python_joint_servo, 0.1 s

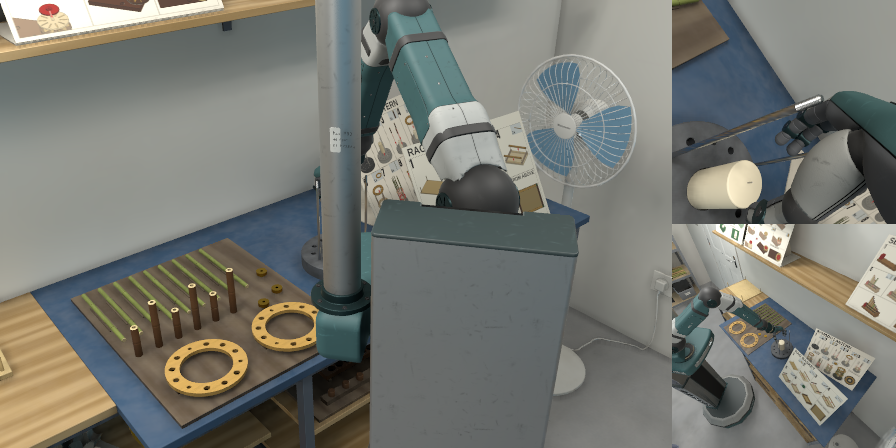R joints -33 47 103 -10 -24, 566 333 1021, 21 -15 -97, 62 79 1, 61, tips 15 9 125, 24 86 126, 6 85 125. Torso joints 825. Base. Camera -846 -12 1764, 85 21 -48, 23 -97 -2
arm.servo_j([-0.582, 0.818, 1.795, -0.166, -0.411])
arm.gripper.move(0.061)
arm.move_thumb(0.015, 0.009, 0.125)
arm.move_index(0.024, 0.086, 0.126)
arm.move_middle(0.006, 0.085, 0.125)
torso.move(0.825)
base.move(0.000, 0.000, 0.000)

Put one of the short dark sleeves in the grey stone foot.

arm.servo_j([-0.637, 0.745, 1.851, -0.144, -0.362])
arm.gripper.move(0.055)
arm.move_thumb(0.015, 0.011, 0.125)
arm.move_index(0.024, 0.084, 0.126)
arm.move_middle(0.006, 0.082, 0.125)
